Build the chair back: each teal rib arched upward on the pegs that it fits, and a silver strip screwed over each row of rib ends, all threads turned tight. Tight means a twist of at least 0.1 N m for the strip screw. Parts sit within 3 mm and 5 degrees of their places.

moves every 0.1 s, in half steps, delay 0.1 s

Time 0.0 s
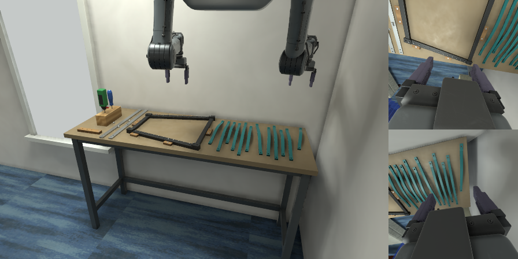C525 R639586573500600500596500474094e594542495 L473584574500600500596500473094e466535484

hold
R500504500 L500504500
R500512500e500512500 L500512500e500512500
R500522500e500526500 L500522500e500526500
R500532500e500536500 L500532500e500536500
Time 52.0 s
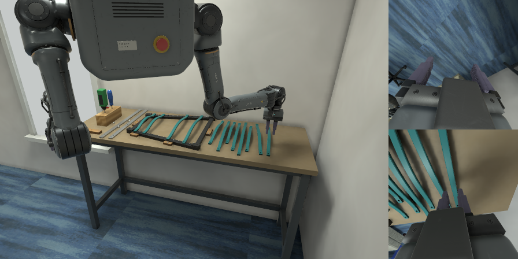C525 R597642540500600500596500473024e521587492 L359630479500600500592500538094e409582404

R515530555
R518540567
R517546562
R508550540
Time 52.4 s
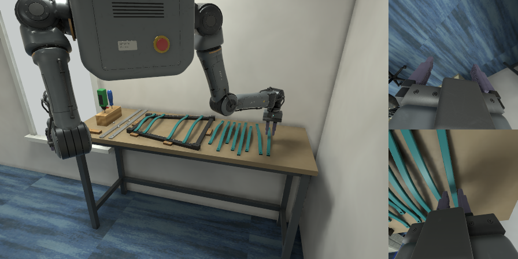C525 R601649552500600499596500473024e528584496 L359630480500600500592500538094e409582404

R503546514
R499530501
hold
hold
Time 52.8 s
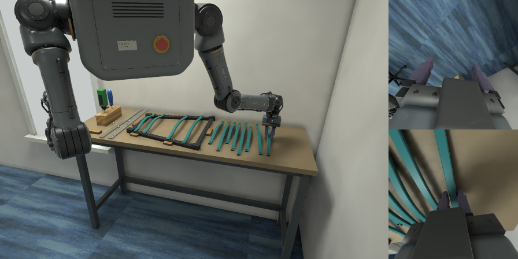C525 R601657555500600499596500473024e533582500 L359630479500600500592500538094e409582404

R500500500500500500476
hold
hold
hold
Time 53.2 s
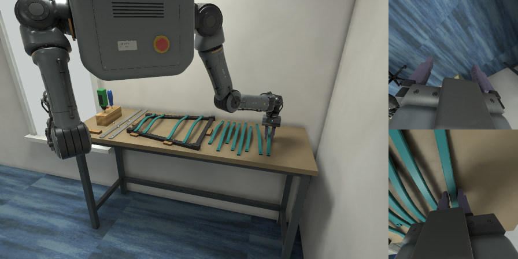C525 R601657555500600500596500473020e533582500 L359630479500600500592500538094e409582404

hold
hold
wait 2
R500466500
R494432503
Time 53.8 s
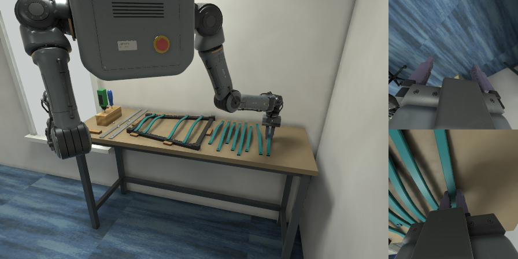C525 R601656555500600499596500473017e533582500 L359630479500600500592500538094e409582404

R475428514
R449442525
R425468535
R412492542
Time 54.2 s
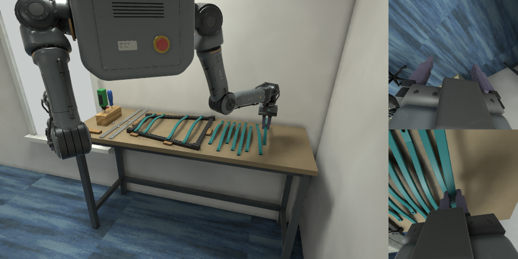C525 R593642559501600500596499473017e527584499 L359630480500600500592500538094e409582404

R408500544
R409500545
R409500545
R408500544
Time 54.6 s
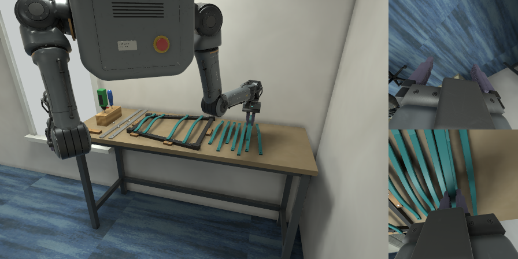C525 R573642569500600499596499473017e519586497 L359630479500600500592500538094e409582404

R408500541
R407500539
R405500535
R404500531
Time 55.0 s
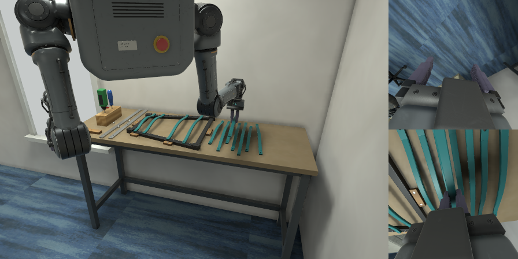C525 R552641578500600499596499473017e513587497 L359630479500600500592500538094e409582404

R402500524
R402500521
R401500517
R400500513
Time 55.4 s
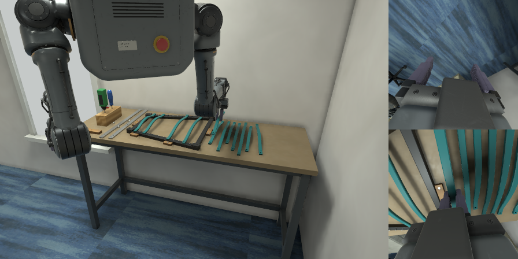C525 R530642584501600499596499473017e510588496 L359630479500600500592500538094e409582404

R400500507
R401500505
R401500503
R398500500
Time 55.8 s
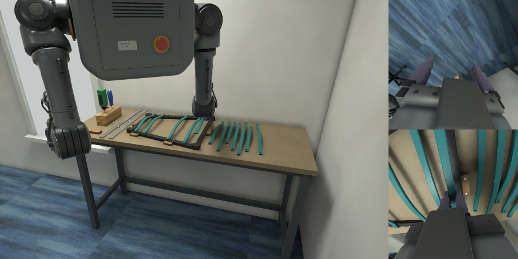C525 R508642585500600500596499473017e506588495 L359630479500600500592500538094e409582404

R398500497
R400500496501498501500
R400498493
R400498490
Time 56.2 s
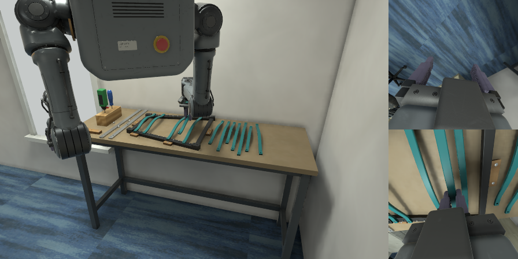C525 R485642585500600500597500474017e503588496 L359630479500600500592500538094e409582404

R401500488
R402500487
R407500486
R419500487
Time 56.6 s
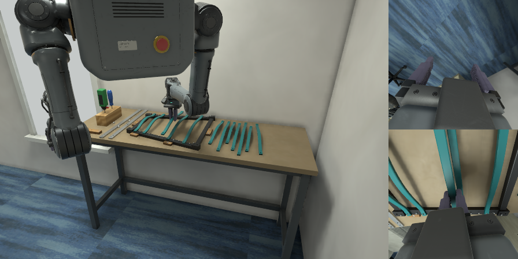C525 R463642582500600500597500474017e499587499 L359630479500600500592500538094e409582404

R449498491
R479498496
R494500500
hold
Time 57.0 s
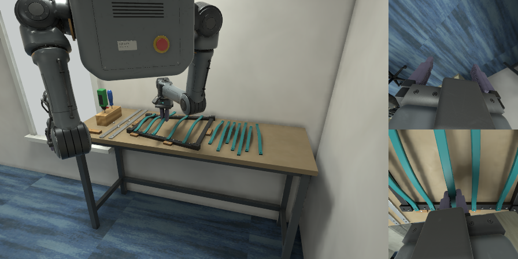C525 R453642580500600500597500474017e495586501 L359630479500600500592500538094e409582404

hold
hold
R507510524
R514522551
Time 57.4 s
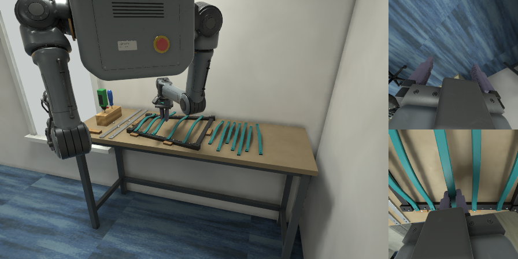C525 R453642581500600500597500474017e495586501 L359630479500600500592500538094e409582404

R517524562
R517526557
R511528537
R506526520
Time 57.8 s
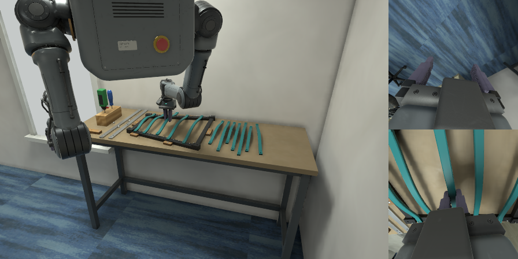C525 R457648594500600500597500474017e491583510 L359630480500600500592500538094e409582404

R501522507
R501518501
R501510499
R500504500
